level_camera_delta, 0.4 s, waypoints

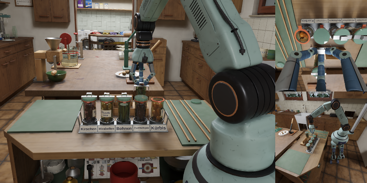R 25 267 982, -1 100 1, -90 -1 43, 12, tips 0 -19 146, 16 10 146, -4 2 145. Base. Camera 465, 1 30 95, 100 -3 0

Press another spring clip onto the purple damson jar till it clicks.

R498502501500499500488t500506498i493493496m505497497
